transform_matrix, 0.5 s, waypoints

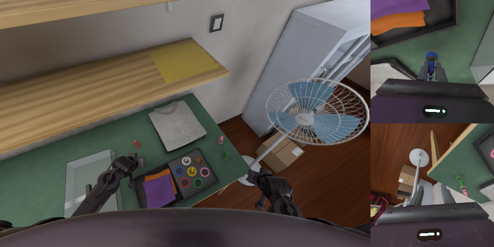R 323 -320 137, 44 -16 -88, 34 94 0, 44. L 421 247 68, 47 3 -88, -8 100 0, 19. Base. Head 0 54. Camera 125 1 822, 58 0 -81, 0 -100 0
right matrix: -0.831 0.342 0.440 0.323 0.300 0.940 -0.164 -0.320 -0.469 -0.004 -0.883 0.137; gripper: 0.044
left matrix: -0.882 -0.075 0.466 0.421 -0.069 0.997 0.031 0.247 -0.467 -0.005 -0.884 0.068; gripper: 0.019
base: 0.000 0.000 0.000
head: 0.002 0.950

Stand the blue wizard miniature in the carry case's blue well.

right matrix: -0.834 0.332 0.441 0.323 0.292 0.943 -0.160 -0.320 -0.469 -0.005 -0.883 0.136
left matrix: -0.879 0.101 0.465 0.411 0.090 0.995 -0.045 0.187 -0.467 0.003 -0.884 0.138; gripper: 0.000
head: 0.004 0.951
